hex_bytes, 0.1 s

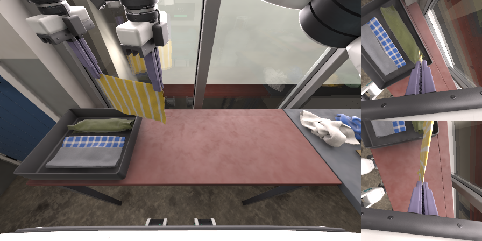R -70 211 327, 3 100 7, 33 -8 94, 3. L -297 211 406, 3 100 7, 33 -8 94, 2. Base. Head 0 49. Camera 1281, 0 75 66, 100 0 0

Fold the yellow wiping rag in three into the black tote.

83A7EA7FE7F680080BFFF83A7F67FF7F27FD816FFF800800800800800
